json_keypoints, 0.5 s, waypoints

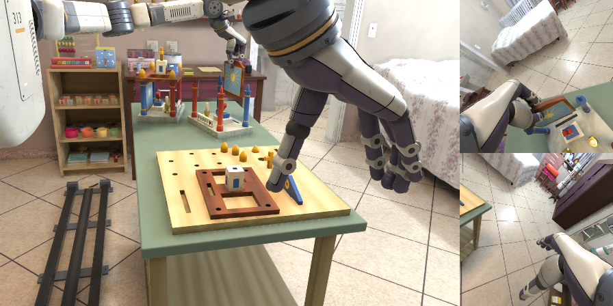R 484 -419 287, 0 0 -100, 100 0 0, 96, tips 15 -12 123, 21 106 124, 4 106 125, -13 107 122, -28 104 102. L 676 600 237, 0 0 -100, -95 -32 0, 4, tips 15 -34 125, 24 -52 126, 6 -54 126, -10 -41 59, -22 -40 54. Base. Camera 294 -704 439, 26 89 -38, 96 -26 5
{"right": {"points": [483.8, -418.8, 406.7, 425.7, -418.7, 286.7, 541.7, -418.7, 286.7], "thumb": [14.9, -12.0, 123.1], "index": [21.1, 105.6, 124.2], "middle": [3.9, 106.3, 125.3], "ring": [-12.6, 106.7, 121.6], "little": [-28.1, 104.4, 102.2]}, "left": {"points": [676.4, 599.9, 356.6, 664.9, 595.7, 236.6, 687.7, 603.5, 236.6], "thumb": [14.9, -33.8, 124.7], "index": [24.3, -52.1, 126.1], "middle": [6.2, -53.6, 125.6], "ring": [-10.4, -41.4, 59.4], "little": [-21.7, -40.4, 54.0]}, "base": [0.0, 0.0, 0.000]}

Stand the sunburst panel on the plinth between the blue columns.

{"right": {"points": [483.9, -419.1, 406.6, 425.8, -419.0, 286.7, 541.8, -419.0, 286.6]}, "left": {"points": [676.4, 598.9, 274.9, 667.0, 595.3, 154.9, 686.0, 601.7, 154.9], "thumb": [15.9, -42.6, 122.9], "index": [23.1, -47.1, 124.2], "middle": [5.7, -50.3, 124.4], "ring": [-10.6, -41.7, 59.2], "little": [-21.3, -40.3, 54.0]}, "base": [0.0, 0.1, 0.000]}
